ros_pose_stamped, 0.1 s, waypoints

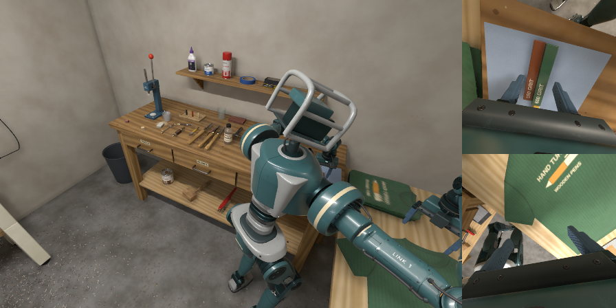R 269 -398 259, 0 0 -100, 0 -100 0, 110. L 429 95 53, 0 0 -100, -61 79 0, 58. Base. Camera -484 -427 836, 42 69 -59, 87 -49 5
right_pose: {position: {x: 0.2687, y: -0.3985, z: 0.2594}, orientation: {x: 1.000, y: 0.000, z: 0.000, w: 0.000}}
right_gripper: {position: 0.1100}
left_pose: {position: {x: 0.4290, y: 0.0953, z: 0.0530}, orientation: {x: -0.321, y: 0.947, z: 0.001, w: 0.001}}
left_gripper: {position: 0.0582}
base: {forward: 0.0000, left: 0.0000, turn_left: 0.000}

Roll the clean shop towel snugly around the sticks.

left_pose: {position: {x: 0.4351, y: 0.0955, z: 0.0767}, orientation: {x: -0.370, y: 0.929, z: 0.002, w: 0.001}}
left_gripper: {position: 0.0554}
base: {forward: 0.0001, left: 0.0002, turn_left: 0.000}
